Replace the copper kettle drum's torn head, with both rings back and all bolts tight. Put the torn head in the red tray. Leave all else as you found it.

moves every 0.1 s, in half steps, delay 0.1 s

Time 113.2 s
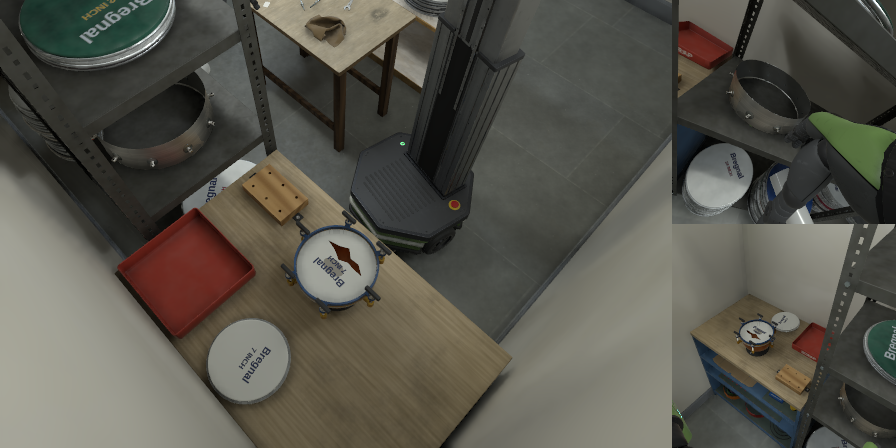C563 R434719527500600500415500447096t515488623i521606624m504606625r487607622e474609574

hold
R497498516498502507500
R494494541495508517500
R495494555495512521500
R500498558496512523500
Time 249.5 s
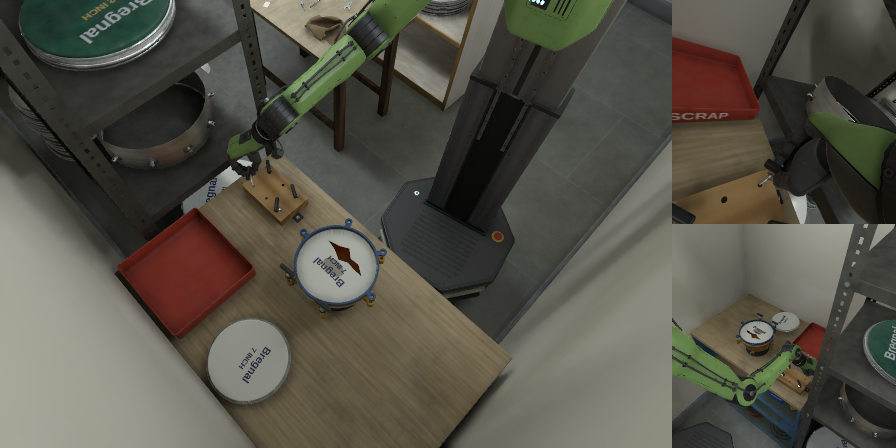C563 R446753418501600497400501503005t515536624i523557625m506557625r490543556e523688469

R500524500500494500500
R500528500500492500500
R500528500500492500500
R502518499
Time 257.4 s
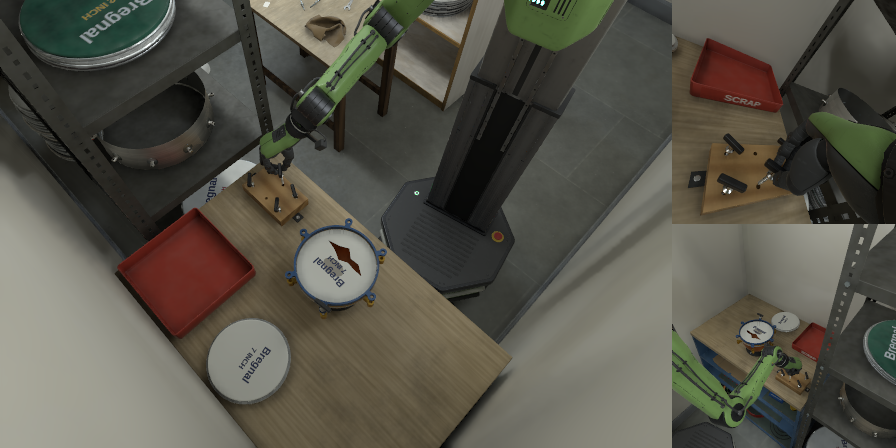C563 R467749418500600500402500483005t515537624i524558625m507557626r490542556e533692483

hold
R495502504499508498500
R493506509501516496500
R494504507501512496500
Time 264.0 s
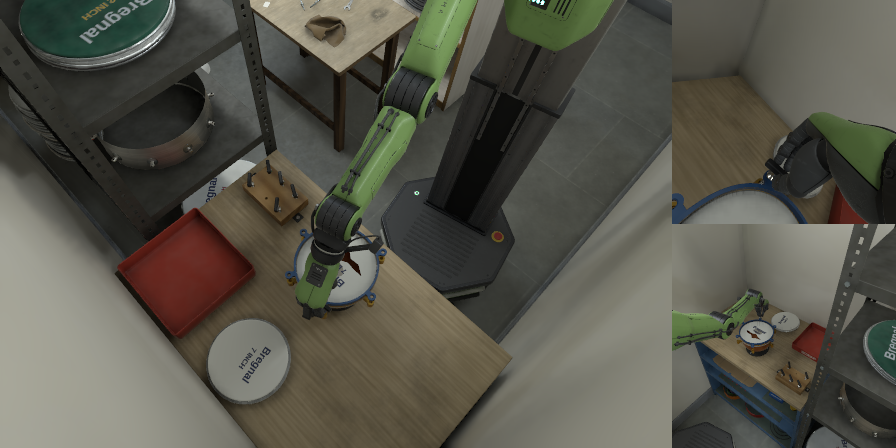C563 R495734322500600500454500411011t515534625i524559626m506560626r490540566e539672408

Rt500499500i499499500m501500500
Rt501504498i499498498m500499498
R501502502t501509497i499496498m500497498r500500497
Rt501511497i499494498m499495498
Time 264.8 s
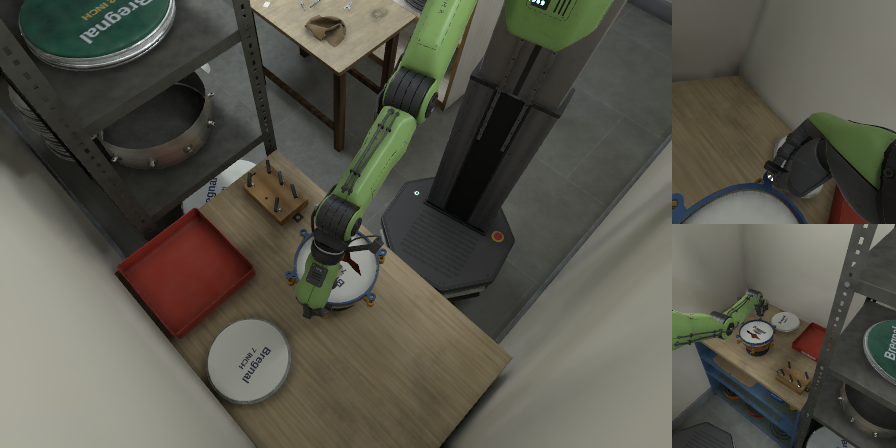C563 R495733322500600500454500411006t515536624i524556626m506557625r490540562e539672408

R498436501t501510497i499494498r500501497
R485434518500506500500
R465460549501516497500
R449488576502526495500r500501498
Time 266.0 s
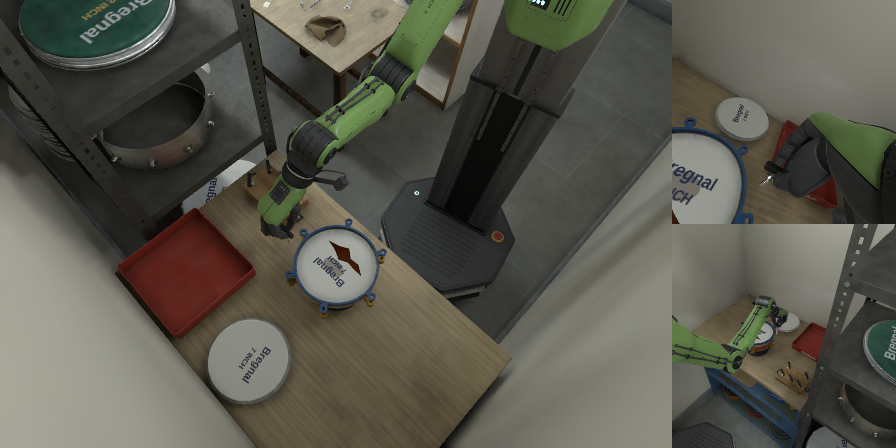C563 R475721363501600500421501439006t515536624i524556626m506557625r490543556e533689437

R462534593502532499500
R458542590502532499500
R458546588502532499500
R458546590502532499500
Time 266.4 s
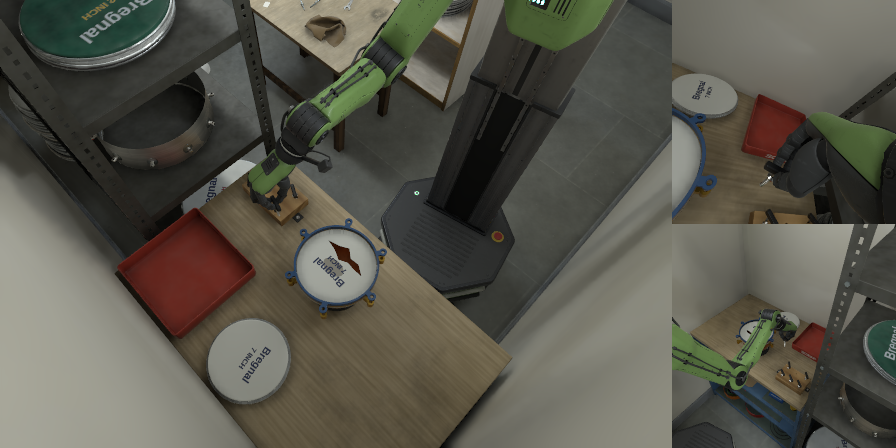C563 R467728383501600500409501459006t515536624i524556626m506557625r490543556e530692453

R459542592501530502500
R463542584501526502500
R468546569499518503500
R479550546
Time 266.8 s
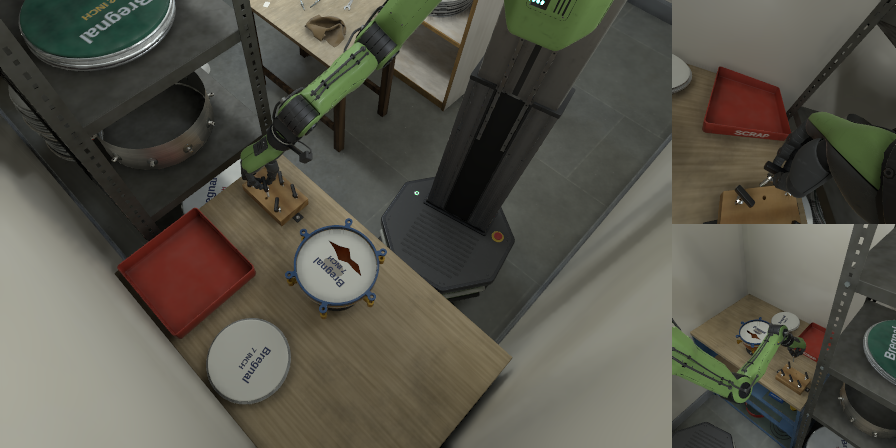C563 R458738401501600500402501480006t515536624i524556626m506557625r490543556e527691466

R491552522501496502500
R500542506500492500500
R502520499
hold
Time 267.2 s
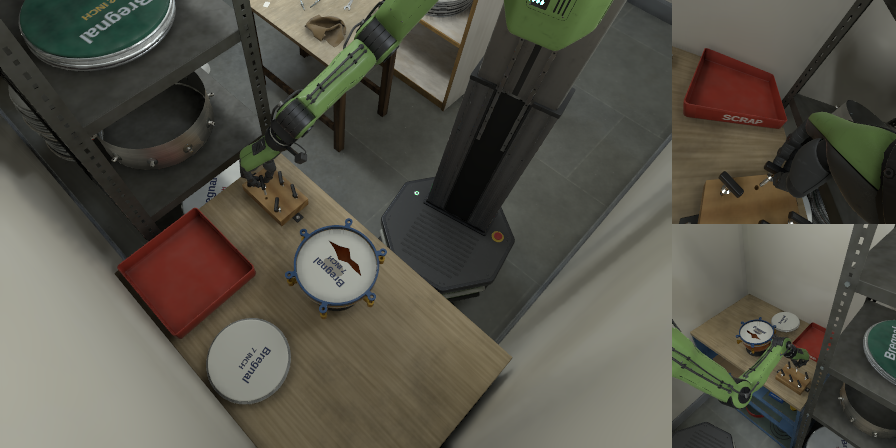C563 R456748407500600500402500481006t515536624i524556626m506557625r490543556e528691469

R500498500500500500500
hold
R497504503497504499500
R494512507495510498500
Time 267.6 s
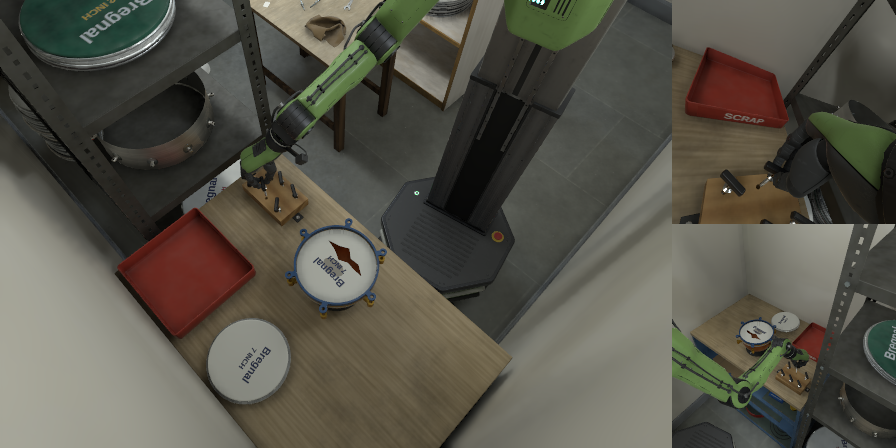C563 R456749407500600500402500481006t515536624i524556626m506557625r490543556e528691469

R495516508495510498500
R497514503
R501512502
R502512499500498500500
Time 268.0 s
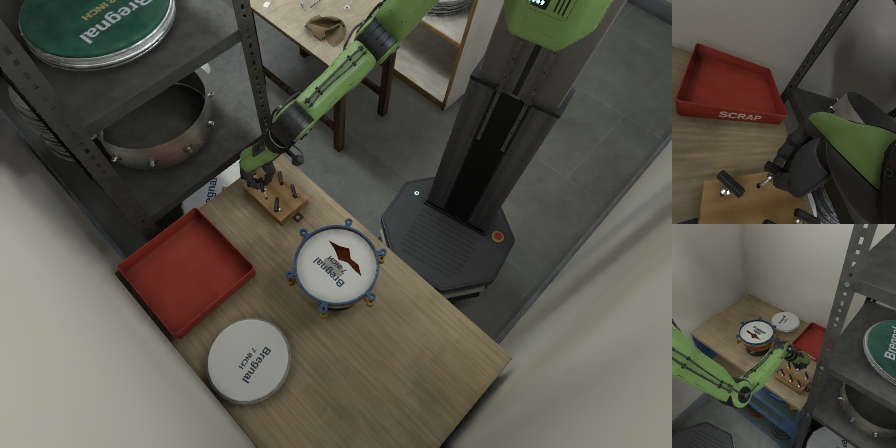C563 R455752408501600497401501486006t515536624i524556626m506557625r490543556e528691469

R500516500
R500520500500496500500
R500526500500494500500
R500530500500494500500
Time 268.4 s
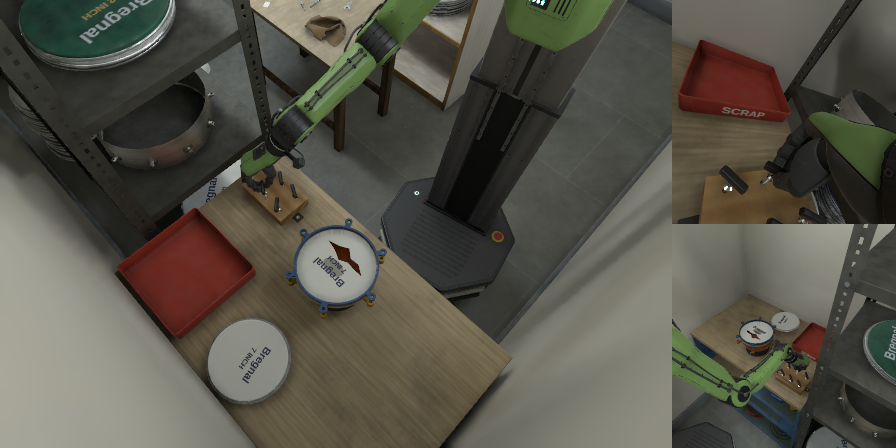C563 R455756408502600497401501484006t515536624i524556626m506557625r490543556e528691468

R500524500
R500512500500498500500
hold
R500498500
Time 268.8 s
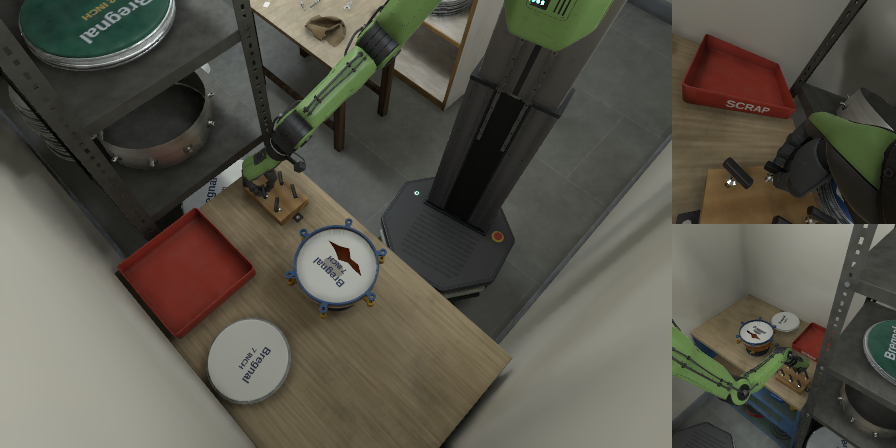C563 R455760408502600497402501481006t515536624i524556626m506557625r490543556e528692466

hold
Rt500505499i499497499m500498499
Rt500501500i500499500m500499500
Rt500499500i500502500m500502500
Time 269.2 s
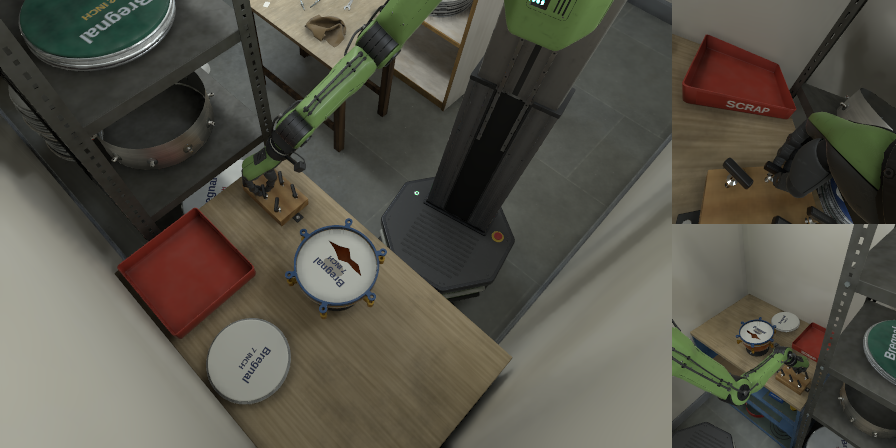C563 R455760408502600497402501481007t515535624i523556626m506557625r490543556e528692466

Rt500498500i500503500m500503500
Rt500496500i500504500m500504500
Rt500494500i500508500m500506500r500499502
Rt500496500r500499505
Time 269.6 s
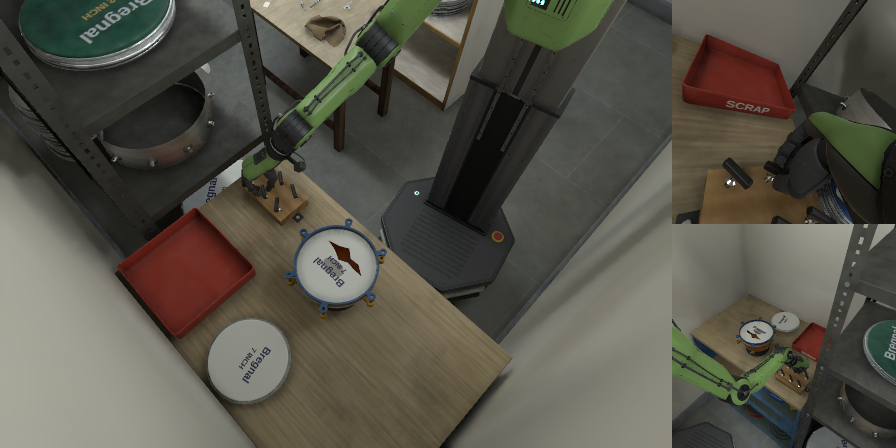C563 R455760408502600497402501481014t514532624i524560626m506561625r490543556e528692466

Rr500497506
Rt501499500r500498506
Rr500499505
R500484500501500502500
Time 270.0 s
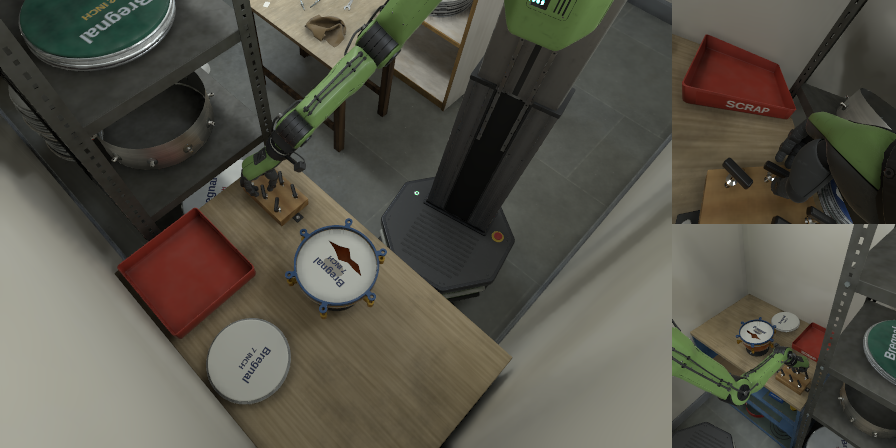C563 R455760408502600497402501481022t515529624i524566626m506565625r490540563e528692466

R499456498503500503500r500501502
R499432498505504502500
R499420496504508501500
R497416497503512501500
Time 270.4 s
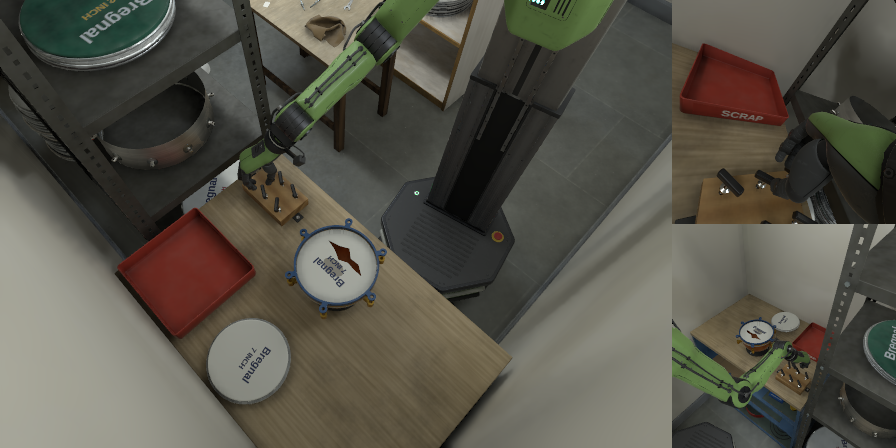C563 R455749408500600499401500483022t515528624i524566626m506565625r490540566e528691468

R497414497502516499500
R500414500502518499500
R504414501500518500500
R511420483499510498500
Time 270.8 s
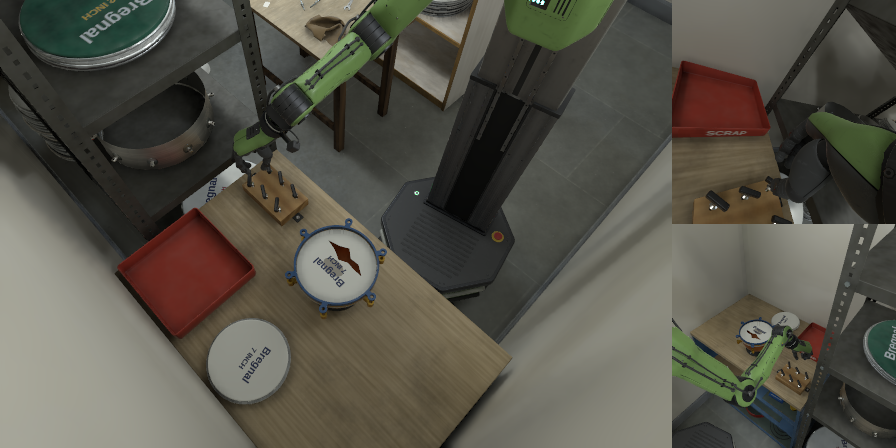C563 R454731408500600500400500495022t515528624i524566626m506565625r490540566e524689470

R513428448501496496500
R516432422500484494500
R520430414501478496500
R522430420501478496500
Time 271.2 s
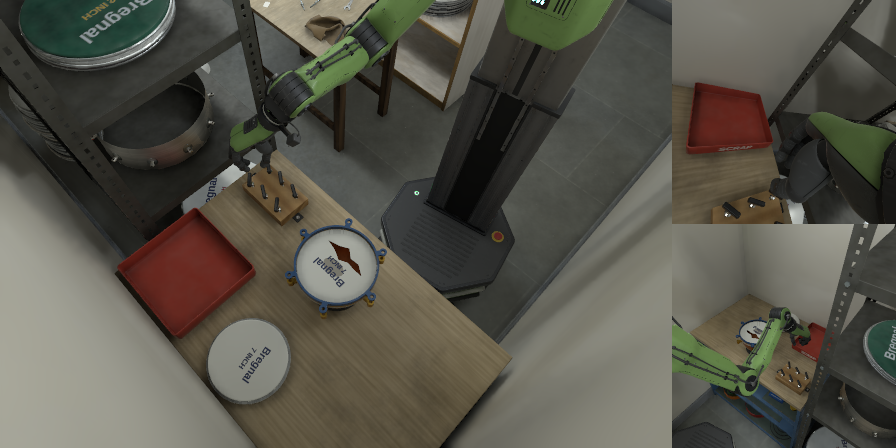C563 R457715397503600500401502490022t515528624i524566626m506565625r490540566e521687461

R524426425499478496500
R525422429499476496500
R528422430499476498500
R528418432497474499500
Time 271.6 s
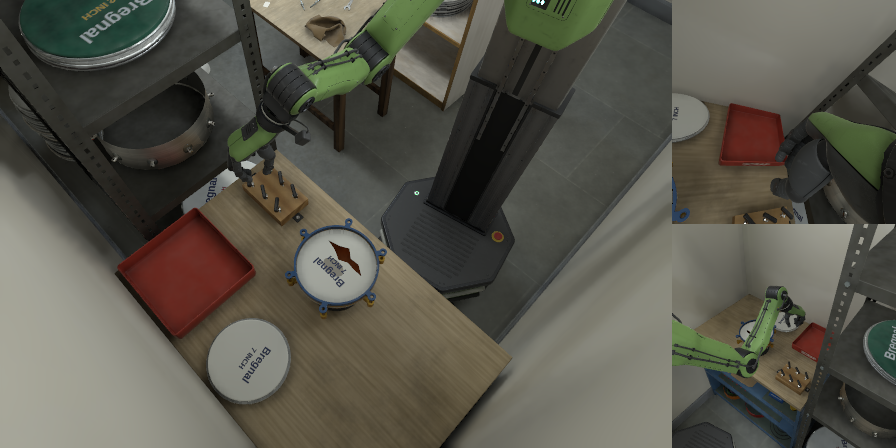C563 R462699381505600500404505473022t515528624i524566626m506565625r490540566e520683445

R532416435498474501500
R534414441498474501500
R535412445498474501500
R536410448499472503500
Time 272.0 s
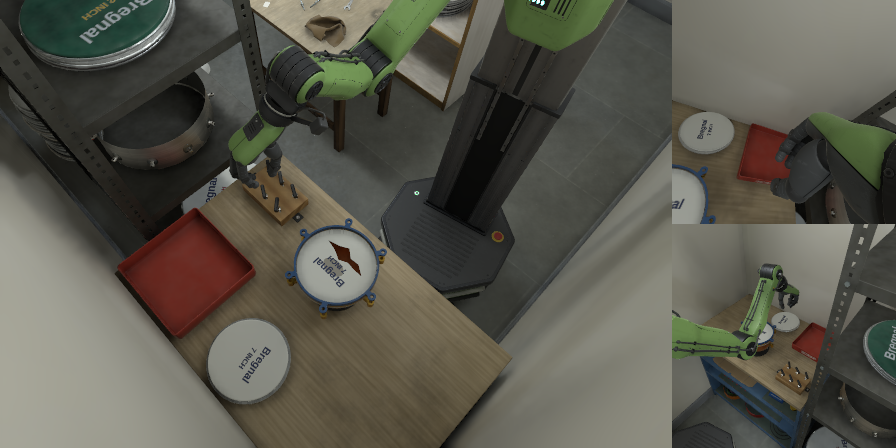C563 R469681368505600500411504455022t515528624i524566626m506565625r490540566e520677431

R538410452499472504500
R539408456499472504500
R541406460499472504500
R534426471499478504500
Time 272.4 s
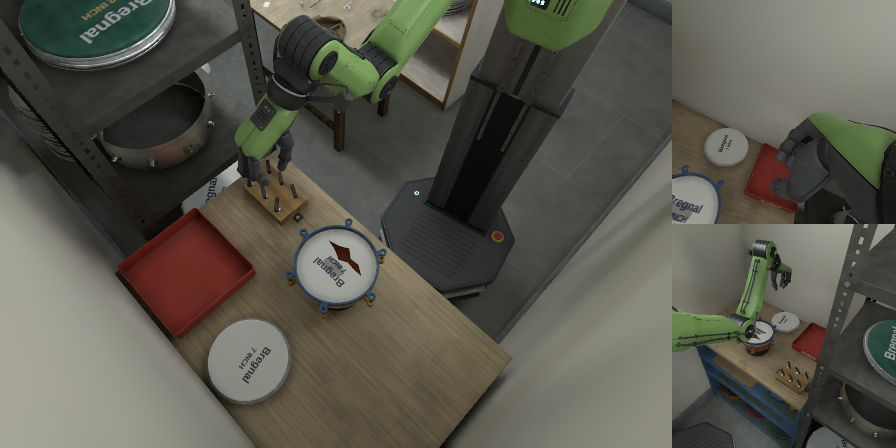C563 R476662358502600500422501438022t515528624i524566626m506565625r490540566e520667418

R518464485499488503500
hold
hold
hold
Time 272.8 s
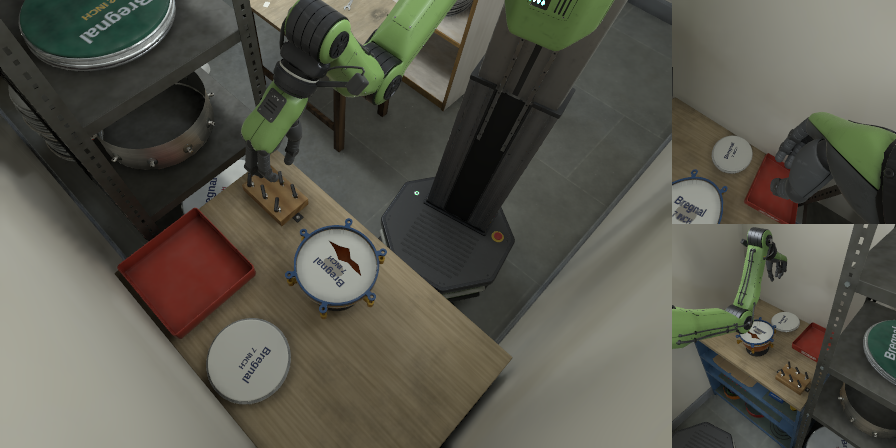C563 R480654355500600500427500432022t515528624i524566626m506565625r490540566e521662412

B500500496
B500500483
B500500465
R498500505 B500500449
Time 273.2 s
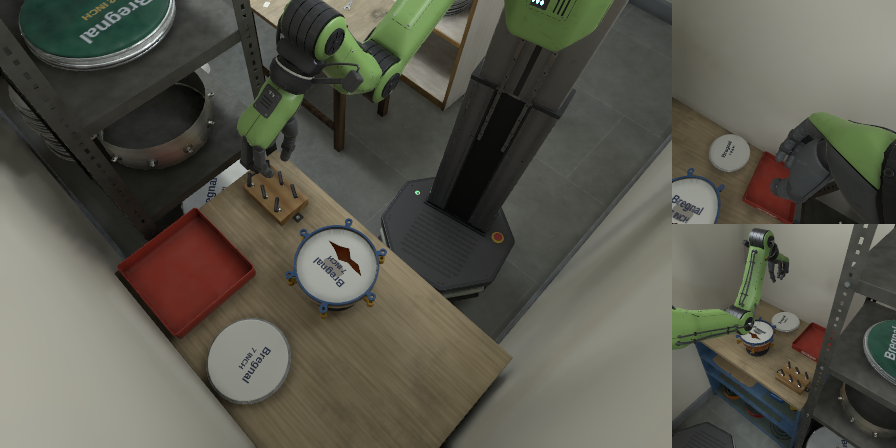C563 R477655359500600500425500434022t515528624i524566626m506565625r490540566e520662414

R496500508 B500500439
R498498505500500500500 B500500435
B500500437
B500500445
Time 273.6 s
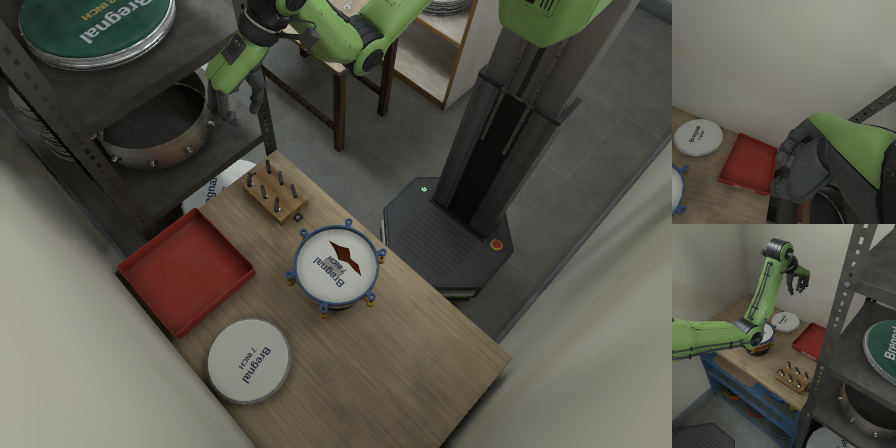C563 R461655387500600500414500449022t515528624i524566626m506565625r490540566e514662431

R503500497 B500500458
B500500476
R501500497 B496500492
R501500496 B485500501
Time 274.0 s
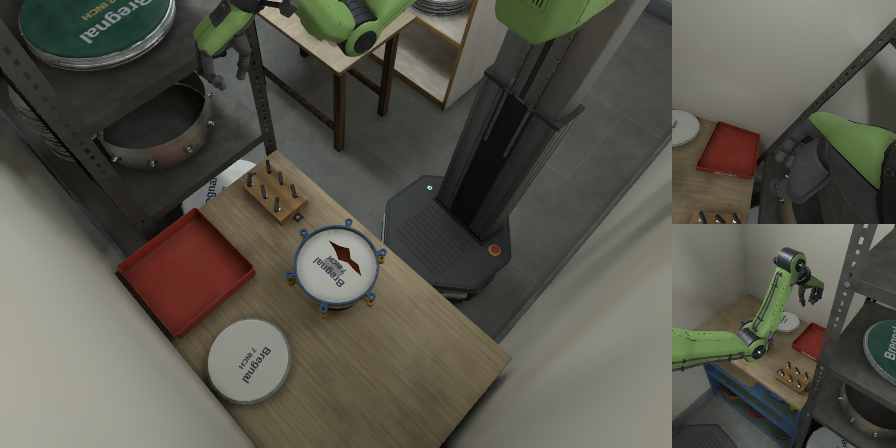C563 R455655403500600500409500458022t515528624i524566626m506565625r490540566e512662444

B470500502
B459500502
B456500501
B464500501
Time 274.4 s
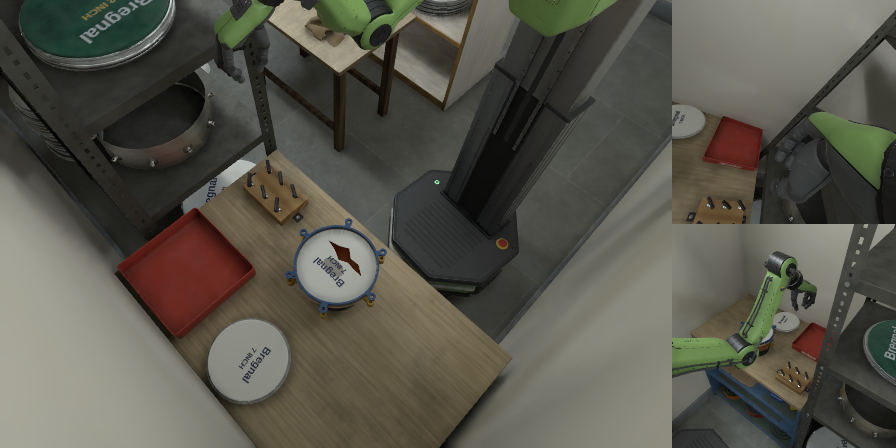C563 R465655410500600500409500458022t515528624i524566626m506565625r490540566e520662451

B479500500
B493500505
B500500517
R493506492 B502500533
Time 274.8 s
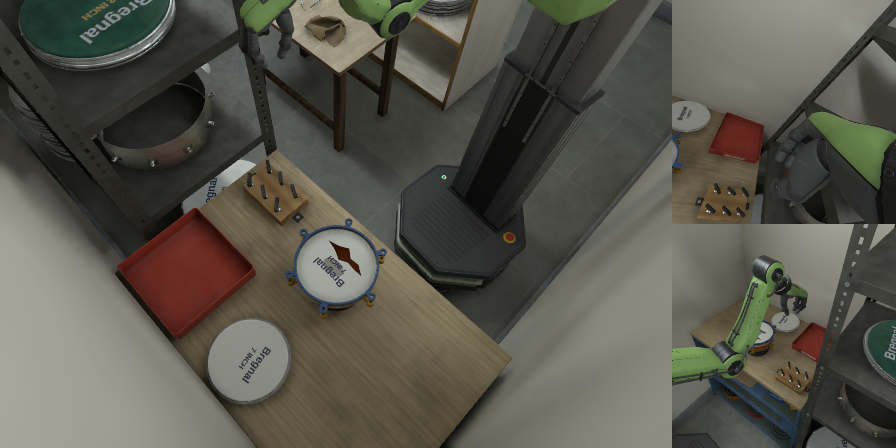C563 R473654414500600500410500457022t515528624i524566626m506565625r490540566e529662457

R506498498 B501500548
B500500560
R506498498500500500500 B499500568
B500500571
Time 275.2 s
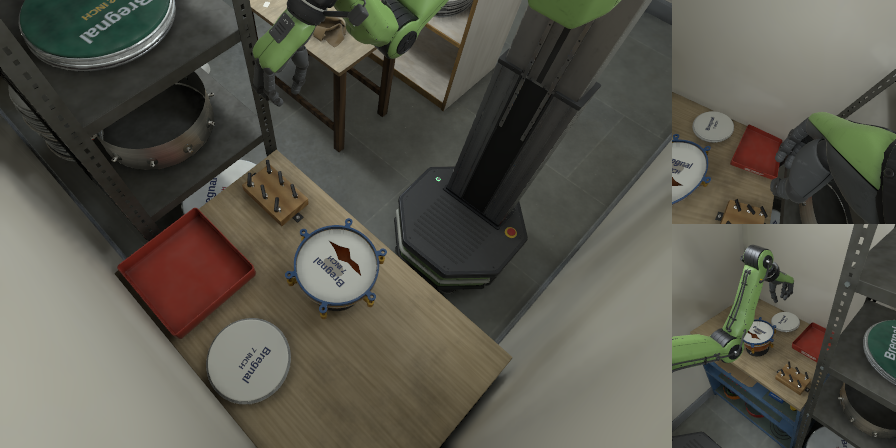C563 R483654390500600500417500444022t515528624i524566626m506565625r490540566e531662443

R497502497 B500500569
B500500563
B500500554
B500500541
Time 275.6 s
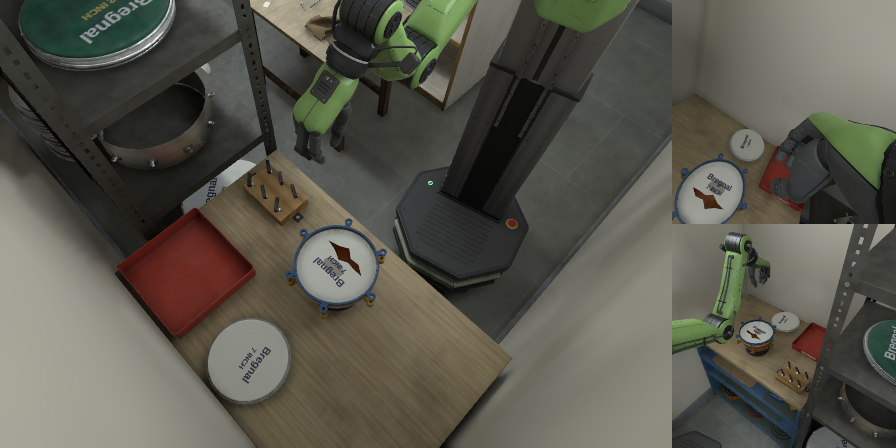C563 R501655362500600500430500429022t515528624i524566626m506565625r490540566e538662423

B500500525
R497500503
hold
hold
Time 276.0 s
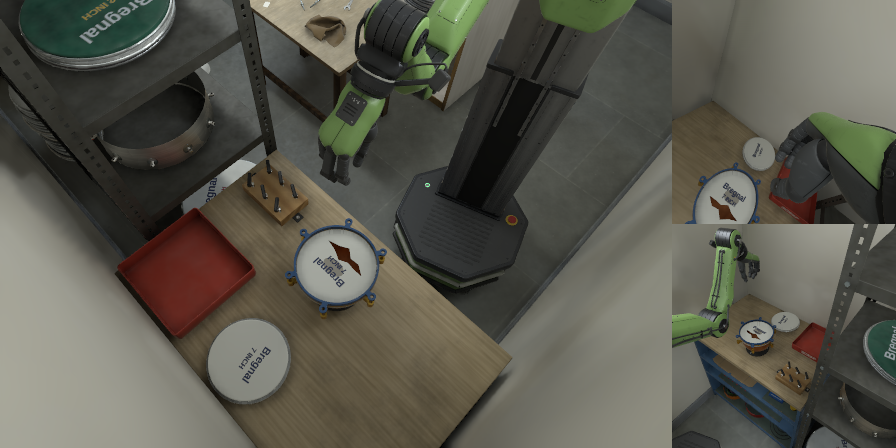C563 R508655354500600500435500424022t515528624i524566626m506565625r490540566e543662415

hold
hold
hold
hold
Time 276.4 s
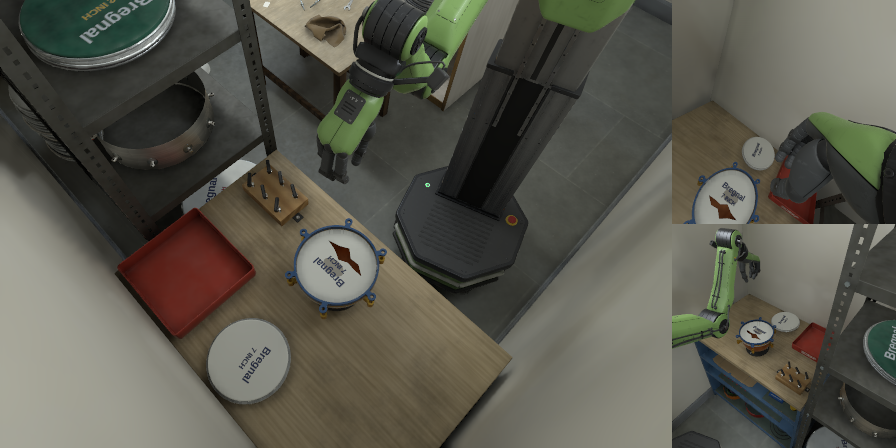C563 R508654355500600500434500425022t515528624i524566626m506565625r490540566e542662415

hold
hold
R500506500e500506500
R502514499e500516500
